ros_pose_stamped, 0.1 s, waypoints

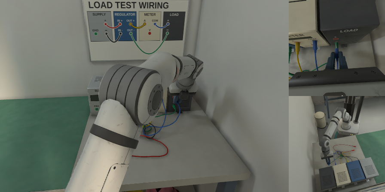R 786 -66 97, 45 22 -87, 44 -90 0, 11. Base. Camera 54 -167 480, 84 30 -45, 34 -94 1
pose: {position: {x: 0.7862, y: -0.0663, z: 0.0969}, orientation: {x: -0.942, y: -0.216, z: -0.251, w: 0.058}}
gripper: {position: 0.0105}
base: {forward: 0.0000, left: 0.0000, turn_left: 0.000}

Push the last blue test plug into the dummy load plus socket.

pose: {position: {x: 0.7959, y: -0.0620, z: 0.0966}, orientation: {x: -0.942, y: -0.216, z: -0.251, w: 0.058}}
gripper: {position: 0.0000}
base: {forward: -0.0006, left: 0.0000, turn_left: 0.000}
